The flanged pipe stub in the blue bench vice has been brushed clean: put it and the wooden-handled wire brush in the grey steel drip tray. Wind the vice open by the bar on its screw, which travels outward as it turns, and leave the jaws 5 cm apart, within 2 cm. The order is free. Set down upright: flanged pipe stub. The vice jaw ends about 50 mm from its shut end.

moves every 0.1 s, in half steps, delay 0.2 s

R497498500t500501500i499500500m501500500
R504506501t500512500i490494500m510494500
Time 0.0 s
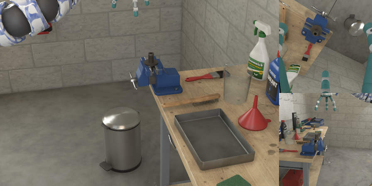C530 R486641669500600500481500598142t500418647i571541647m429541647e459576610

R518520500503498503500e518528500
R541542499506498505500t500510499i491495499m509495499
R565562495509498508500t500507499i491495499m509495499
R582582491509496508500t500506500i490495500m510495500
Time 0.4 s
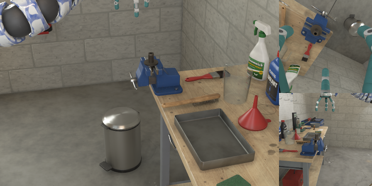C530 R488643669499600501480499598125t500429647i561535647m439535647e460577610

R590590488510496506500t500505500i490494500m510494500
R596596480512494505500t500506500i489494500m511494500
R599598475510494504500t500507500i490494500m510494500
R598600469510494504500t500508500i490494500m510494500
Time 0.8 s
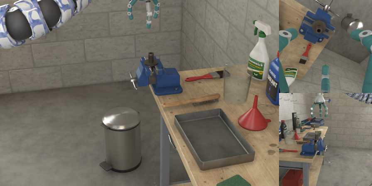C530 R501656668494600506479493597103t500437647i550529647m450529647e468585609

R597600465510494501500t500509500i491494500m509494500
R595600458510494498500t500509500i496497500m504497500
R592600452508494494500t500509500i496498500m504498500
R588600444508494491500i499500500m501500500
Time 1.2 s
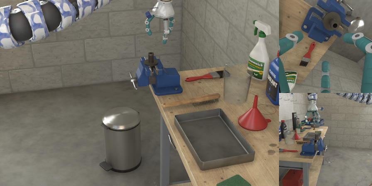C530 R518672663491599511476487596078t500447646i538522647m462522647e478594607

R584602440509494489500t500508499i487492497m513492497
R582600433507494485500t500505500i499499500m501499500
R576600431507496482500t500508499i492495498m509495498
R570602426503498479500t500501500i505503501m495503501
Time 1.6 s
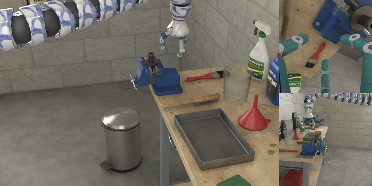C530 R532688655494599516471483594061t500457646i531518646m469518646e485607603

R564600423498498475500e509576444
R557596422494500473500t500498501
R550594424490500472500
R538582435488500474500
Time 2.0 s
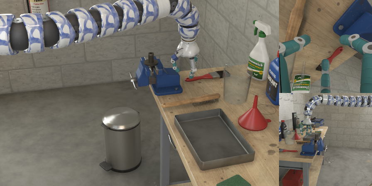C530 R545705643504598517468485594063t500460646i534519646m466520646e488620594

R529562448488502477500
R519538466
R509522481495502490500
hold
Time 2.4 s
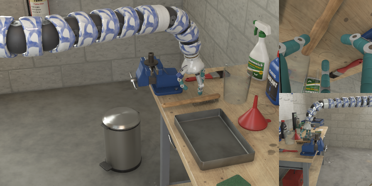C530 R552718632517598511467495594066t500459647i535520646m465520646e487626589

hold
R497498500
hold
R497500500
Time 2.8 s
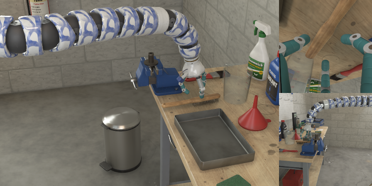C530 R553720631520598509468497595066t500459647i535520646m465520646e487626589

R497512500
R497526500
R496540502
R496548502t500507500i494497500m506497500
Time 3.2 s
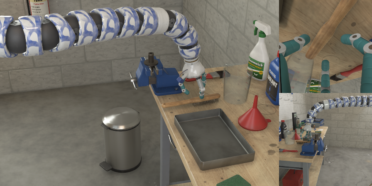C530 R553721630520598509468498595066t500459647i535520646m465520646e487627589

R496546502t500512500i490494500m510494500
R497536500t500512500i490494500m510494500
Rt500512500i490494500m510494500
R497510500t500501500i490494500m510494500
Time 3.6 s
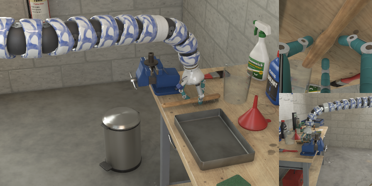C530 R552729630520598509468497595050t500468647i529517646m471517646e487634590

Rt500501499i499500499m501499499
Rt500510496i492495496m509494495
Rt500520492i483490490m516489490
Rt500522490i478487487m522486487
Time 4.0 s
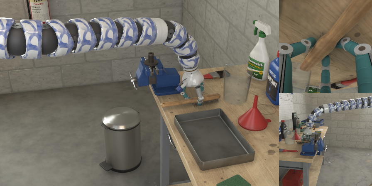C530 R553731630520598509468498595036t500472647i521512646m478513646e486637590

Ri484488490m519484489
Rt500522490i487486491m515484491
Ri490486493m511483492
Ri491486493m510483492
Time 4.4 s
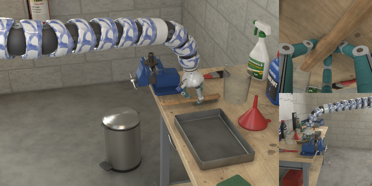C530 R552731630520598509468498595022t500476645i511511642m487513643e486637590

hold
Ri491485492m509482491
hold
hold
Rt500522490i492485493m508481492
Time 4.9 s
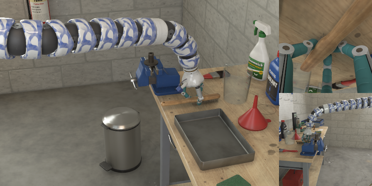C530 R553731630520598509468498595022t500476646i511510642m487512643e486637590

hold
R494496500i493485493m507481492
hold
Ri495485493m507481492
R496496502
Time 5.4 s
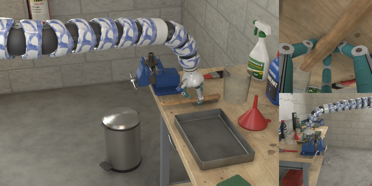C530 R552731630520598509468498595022t500475646i511510643m487512643e486637590

Ri496484494m506481493
hold
Rt500523489m505480493
R496486502
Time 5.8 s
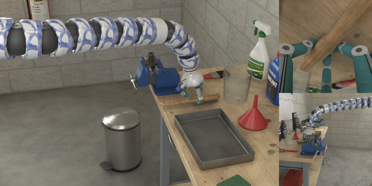C530 R552731630520598509468498595022t500475646i511510643m487512643e486636590

R497470500i497484494m504480493
R500448497500502500500
R502426491499506502500i498484495
R505422476499514504500
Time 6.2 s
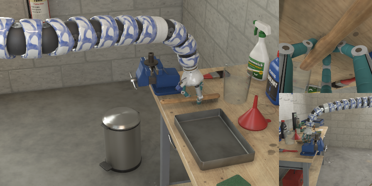C530 R552729630520598509468498595022t500475646i511509643m486511644e486635590

R508438457498526509500
R514458438495538512500
R518468431495544512500
R516474427495546512500
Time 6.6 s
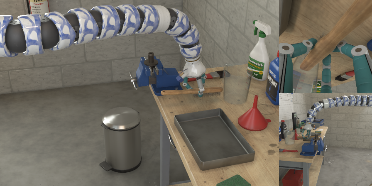C530 R553718626519598507477498597022t500474646i511509643m486511644e488624587

R516476424495546509500
R514480420495546509500
R511484420495546506500
R511490417496548505500
